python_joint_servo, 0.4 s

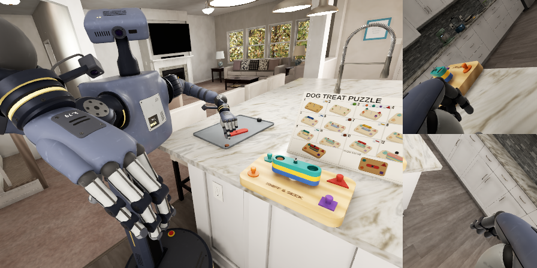R joints 45 124 -29 122 112 -58 15, 366 -439 1233, 0 0 -100, 100 0 0, 96, tips 15 -12 123, 21 106 124, 4 106 125, -13 107 122, -28 104 102. L joints 109 113 -130 129 124 -41 -70, 323 294 990, 17 -30 -94, -47 81 -35, 17, tips 15 -24 125, 15 -70 125, 6 -44 74, -10 -40 66, -21 -39 59. Torso joints 759. Base. Camera 540 -584 1409, -35 85 -40, 94 34 -9
right.servo_j([0.789, 2.167, -0.511, 2.138, 1.960, -1.011, 0.253])
right.gripper.move(0.096)
right.move_thumb(0.015, -0.012, 0.123)
right.move_index(0.021, 0.106, 0.124)
right.move_middle(0.004, 0.106, 0.125)
right.move_ring(-0.013, 0.107, 0.122)
right.move_little(-0.028, 0.104, 0.102)
left.servo_j([1.902, 1.970, -2.270, 2.252, 2.159, -0.721, -1.216])
left.gripper.move(0.017)
left.move_thumb(0.015, -0.024, 0.125)
left.move_index(0.015, -0.070, 0.125)
left.move_middle(0.006, -0.044, 0.074)
left.move_ring(-0.010, -0.040, 0.066)
left.move_little(-0.021, -0.039, 0.059)
torso.move(0.759)
base.move(0.000, 0.000, 0.000)

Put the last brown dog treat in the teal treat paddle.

right.servo_j([0.789, 2.167, -0.509, 2.136, 1.962, -1.013, 0.252])
left.servo_j([1.790, 1.896, -2.299, 2.210, 2.269, -0.605, -1.381])
left.move_index(0.015, -0.069, 0.126)
torso.move(0.758)
